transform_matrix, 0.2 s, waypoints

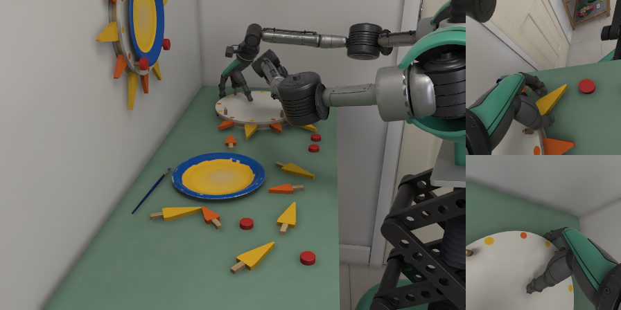R 724 -207 33, -20 3 -98, 96 -21 -20, 96, tips 16 -12 123, 24 106 124, 7 106 125, -10 40 66, -21 39 60. L 471 -140 22, -3 -3 -100, 60 80 -5, 51, tips 15 -14 124, 24 -80 125, 7 -80 125, -10 -40 66, -22 -39 59. Base. Camera 18 1131 603, 42 -78 -46, -89 -46 -3
right matrix: 0.208 0.958 -0.196 0.724 0.978 -0.205 0.034 -0.207 -0.008 -0.199 -0.980 0.033; gripper: 0.096; thumb: 0.016 -0.012 0.123; index: 0.024 0.106 0.124; middle: 0.007 0.106 0.125; ring: -0.010 0.040 0.066; little: -0.021 0.039 0.060
left matrix: -0.801 0.597 -0.035 0.471 0.598 0.801 -0.034 -0.140 0.007 -0.049 -0.999 0.022; gripper: 0.051; thumb: 0.015 -0.014 0.124; index: 0.024 -0.080 0.125; middle: 0.007 -0.080 0.125; ring: -0.010 -0.040 0.066; little: -0.022 -0.039 0.059
base: 0.000 0.000 0.000

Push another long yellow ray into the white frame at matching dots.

right matrix: 0.193 0.962 -0.195 0.725 0.981 -0.191 0.030 -0.206 -0.009 -0.197 -0.980 0.034; index: 0.024 0.105 0.124; ring: -0.010 0.040 0.065; little: -0.021 0.039 0.059
left matrix: -0.804 0.594 -0.031 0.471 0.595 0.803 -0.034 -0.140 0.005 -0.046 -0.999 0.021; index: 0.024 -0.079 0.125; middle: 0.006 -0.080 0.125; little: -0.021 -0.039 0.058
